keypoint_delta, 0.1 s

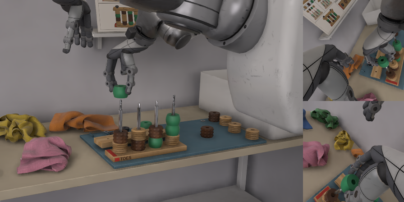R -75 279 1205, 0 100 0, -74 0 67, 34, tips 14 24 134, 26 75 135, 6 75 135, -11 46 60. L -178 159 1143, 0 100 0, -21 0 -98, 104, tips 9 10 133, 25 -112 135, 6 -113 135, -11 -113 131. Base. Camera 1288, 1 25 97, 100 -3 0

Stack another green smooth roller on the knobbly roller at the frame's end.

R500505500488499510509499491t500516497i499492498m500492498r500499500 L500500500 B500500500
